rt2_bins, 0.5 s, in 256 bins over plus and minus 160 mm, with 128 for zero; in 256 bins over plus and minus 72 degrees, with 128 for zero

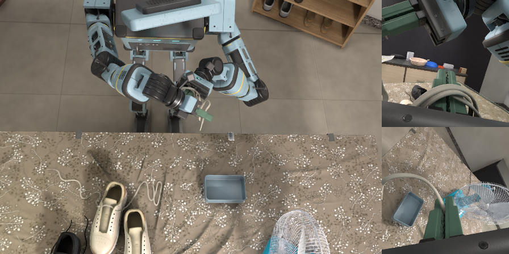R 603 160 500, 17 81 -57, 51 42 75, 3. L 521 79 456, 82 -54 18, -55 -83 0, 2. Camera 1219 -3 1694, -44 8 -90, 2 100 8

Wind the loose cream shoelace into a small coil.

0 80 87 119 128 129 128 255 170 165 131 128 128 129 241
